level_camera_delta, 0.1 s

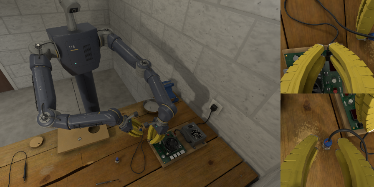R 34 834 566, 70 71 12, 17 0 -99, 42. L 109 815 482, -27 94 -22, -44 8 90, 8. Camera 871, 3 67 74, 100 -4 0

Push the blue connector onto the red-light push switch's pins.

R499509499500500500486 L500500500500500500492
